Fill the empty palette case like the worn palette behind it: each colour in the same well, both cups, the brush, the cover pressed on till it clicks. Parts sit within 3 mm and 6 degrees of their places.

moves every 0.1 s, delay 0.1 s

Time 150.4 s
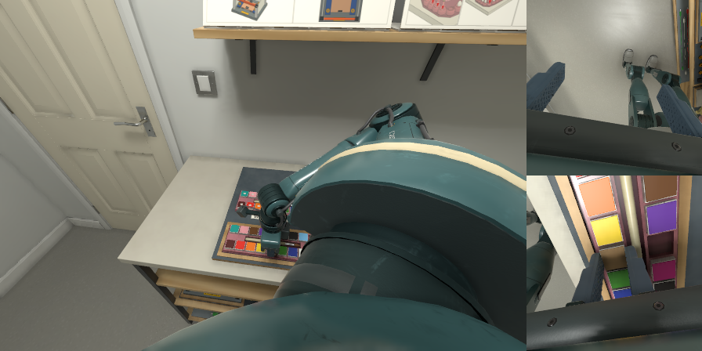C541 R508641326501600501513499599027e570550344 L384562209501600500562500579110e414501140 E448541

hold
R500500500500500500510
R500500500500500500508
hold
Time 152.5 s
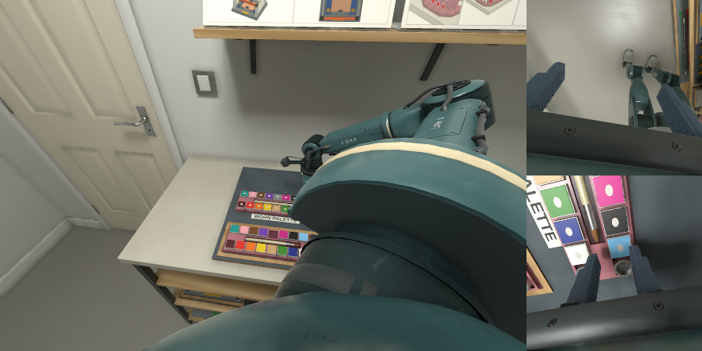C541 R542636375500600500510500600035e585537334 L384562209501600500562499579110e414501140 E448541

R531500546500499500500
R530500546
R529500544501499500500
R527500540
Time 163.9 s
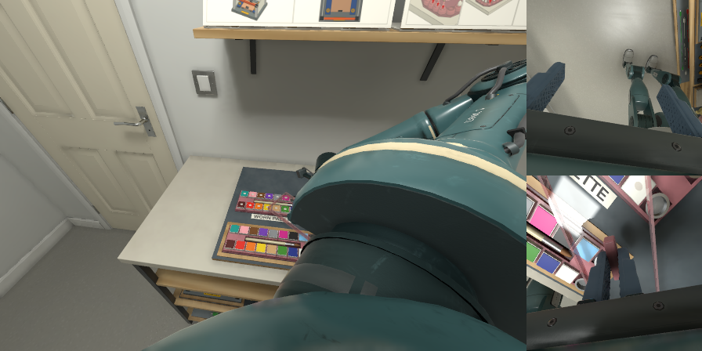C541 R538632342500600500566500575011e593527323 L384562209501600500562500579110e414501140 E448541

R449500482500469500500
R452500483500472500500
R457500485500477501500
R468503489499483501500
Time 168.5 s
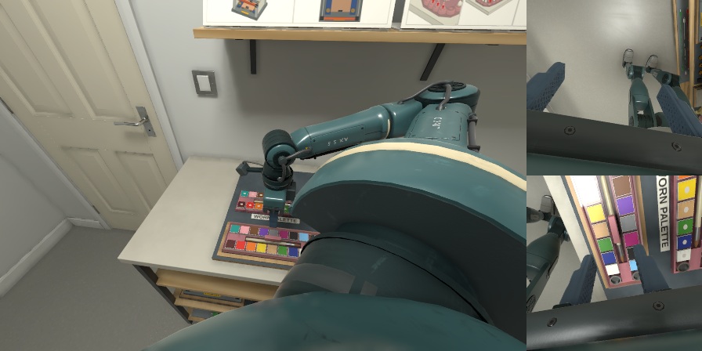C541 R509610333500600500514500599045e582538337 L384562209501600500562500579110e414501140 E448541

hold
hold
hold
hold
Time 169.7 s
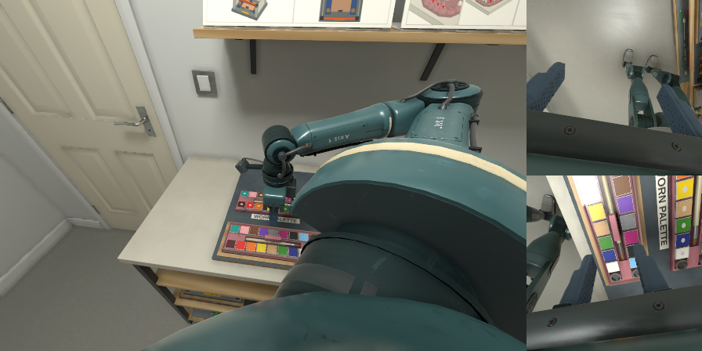C541 R509609333501600500514500599045e582538337 L384562209501600500562500579110e414501140 E448541

done
